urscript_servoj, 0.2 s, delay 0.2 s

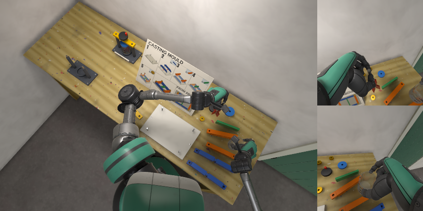R joints 62 36 -65 118 -147 85 -85, 489 -15 217, 11 38 -92, 96 -28 0, 34, tips 15 12 125, 15 77 125, 6 45 63, -10 43 56, -22 42 51. L joints 53 54 -34 124 -131 86 -102, 505 167 329, 20 -40 -90, -93 -35 -5, 0, tips 18 -35 106, 19 -55 108, 6 -45 63, -10 -42 56, -22 -42 51. Torso joints 328. Base. Camera 69 75 1282, 19 26 -95, 81 -59 0
servoj([1.0818, 0.6202, -1.1372, 2.0539, -2.5663, 1.4749, -1.4919]) # right
rq_move(165) # right
set_thumb([0.015, 0.012, 0.125]) # right
set_index([0.015, 0.077, 0.125]) # right
set_middle([0.006, 0.045, 0.063]) # right
set_ring([-0.010, 0.043, 0.056]) # right
set_little([-0.022, 0.042, 0.051]) # right
servoj([0.9323, 0.9377, -0.5991, 2.1663, -2.2903, 1.4967, -1.7746]) # left
rq_move(254) # left
set_thumb([0.018, -0.035, 0.106]) # left
set_index([0.019, -0.055, 0.108]) # left
set_middle([0.006, -0.045, 0.063]) # left
set_ring([-0.010, -0.042, 0.056]) # left
set_little([-0.022, -0.042, 0.051]) # left
set_torso([0.328])
set_base([0.000, 0.000, 0.0000])

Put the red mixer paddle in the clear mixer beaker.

servoj([1.0840, 0.6145, -1.1396, 2.0541, -2.5693, 1.4814, -1.4894]) # right
rq_move(205) # right
set_thumb([0.016, 0.026, 0.123]) # right
set_index([0.016, 0.063, 0.123]) # right
set_ring([-0.010, 0.043, 0.055]) # right
servoj([0.9262, 0.9463, -0.5923, 2.1699, -2.2846, 1.4908, -1.7754]) # left
rq_move(255) # left
set_thumb([0.018, -0.040, 0.103]) # left
set_index([0.020, -0.051, 0.105]) # left
set_ring([-0.011, -0.042, 0.057]) # left
set_little([-0.021, -0.041, 0.051]) # left
set_base([-0.012, 0.056, 0.1112])
